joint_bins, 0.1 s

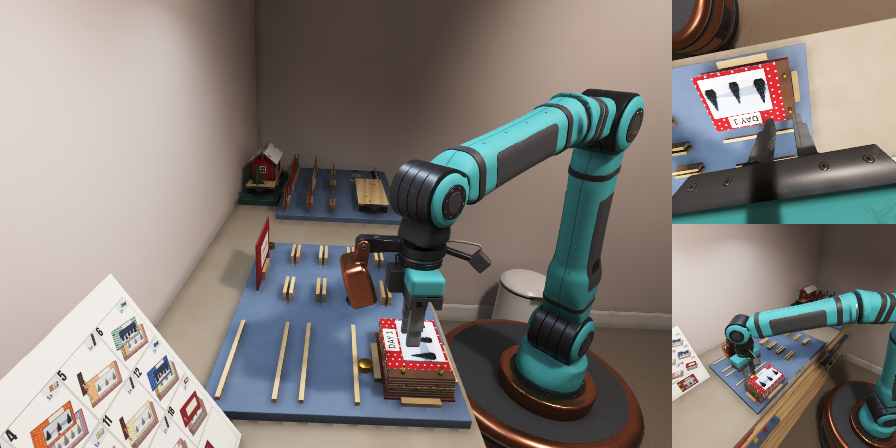R joints 56 7 94 2 77 35, 442 -558 131, 4 0 -100, 100 -3 4, 24. Base. Camera 970 -741 532, -92 10 -38, 9 99 5

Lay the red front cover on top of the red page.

136 127 128 136 124 107 56 128 128 128
